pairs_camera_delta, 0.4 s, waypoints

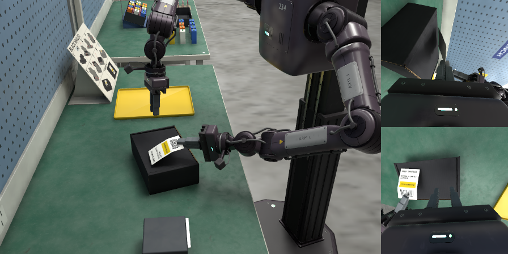R -121 -58 1307, -4 93 37, -34 -36 87, 26. L -28 50 1216, -94 0 34, -20 -81 -55, 0. Base. Camera 806, -1 -86 -52

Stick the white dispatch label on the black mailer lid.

R: position x=+0 y=+0 z=+1 | L: position x=-17 y=-45 z=+69 rotation rx=-0.7 ry=-4.4 rz=-3.8 grip=-1 | base forward=+0 left=+0 turn_left=+0.0
